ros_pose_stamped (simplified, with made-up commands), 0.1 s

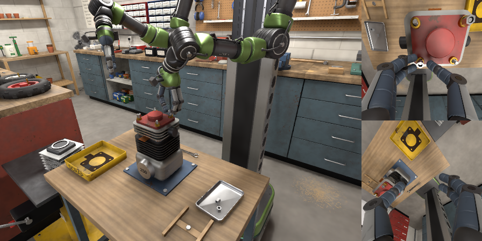R 535 -335 385, 0 0 -100, -59 -81 0, 70, tips 0 -45 145, 12 43 147, -12 43 146. L 512 -64 258, 7 0 -100, -12 -99 -1, 19, tips 0 18 145, 12 -17 147, -12 -17 147. Base. Camera 1027 395 549, -70 -56 -44, -61 79 -4
right_pose: {position: {x: 0.5345, y: -0.3348, z: 0.3847}, orientation: {x: -0.950, y: 0.312, z: -0.001, w: 0.001}}
right_gripper: {position: 0.0702}
right_thumb: {thumb_x: 0.0000, thumb_y: -0.0447, thumb_z: 0.1453}
right_index: {index_x: 0.0115, index_y: 0.0428, index_z: 0.1468}
right_middle: {middle_x: -0.0115, middle_y: 0.0426, middle_z: 0.1465}
left_pose: {position: {x: 0.5115, y: -0.0638, z: 0.2584}, orientation: {x: -0.998, y: 0.058, z: -0.037, w: 0.002}}
left_gripper: {position: 0.0187}
left_thumb: {thumb_x: 0.0000, thumb_y: 0.0185, thumb_z: 0.1452}
left_index: {index_x: 0.0115, index_y: -0.0174, index_z: 0.1465}
left_middle: {middle_x: -0.0115, middle_y: -0.0173, middle_z: 0.1467}
base: {forward: 0.0000, left: 0.0000, turn_left: 0.000}

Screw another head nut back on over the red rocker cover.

right_pose: {position: {x: 0.5350, y: -0.3348, z: 0.3845}, orientation: {x: -0.950, y: 0.312, z: -0.001, w: 0.001}}
right_gripper: {position: 0.0704}
right_thumb: {thumb_x: 0.0000, thumb_y: -0.0448, thumb_z: 0.1453}
right_index: {index_x: 0.0115, index_y: 0.0431, index_z: 0.1469}
right_middle: {middle_x: -0.0115, middle_y: 0.0429, middle_z: 0.1465}
left_pose: {position: {x: 0.5134, y: -0.0646, z: 0.2589}, orientation: {x: -0.979, y: -0.204, z: -0.017, w: 0.004}}
left_gripper: {position: 0.0190}
left_thumb: {thumb_x: 0.0000, thumb_y: 0.0181, thumb_z: 0.1452}
left_index: {index_x: 0.0115, index_y: -0.0176, index_z: 0.1465}
left_middle: {middle_x: -0.0115, middle_y: -0.0171, middle_z: 0.1468}
base: {forward: 0.0001, left: -0.0002, turn_left: 0.000}
